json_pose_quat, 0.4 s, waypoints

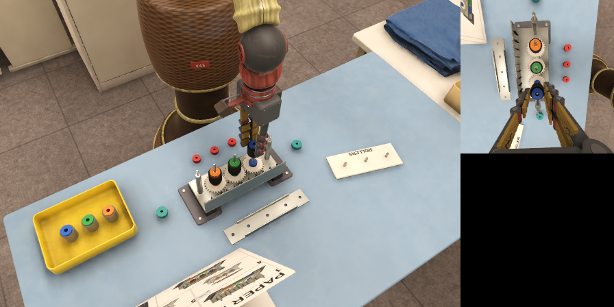R 607 108 126, 0 0 -100, -92 -40 0, 30. Base. Camera 1100 -5 817, -56 6 -82, 12 99 0
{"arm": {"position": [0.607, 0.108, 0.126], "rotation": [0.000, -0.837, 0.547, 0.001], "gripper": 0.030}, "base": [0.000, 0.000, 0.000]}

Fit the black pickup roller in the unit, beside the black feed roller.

{"arm": {"position": [0.607, 0.110, 0.096], "rotation": [-0.001, -0.837, 0.547, -0.001], "gripper": 0.022}}
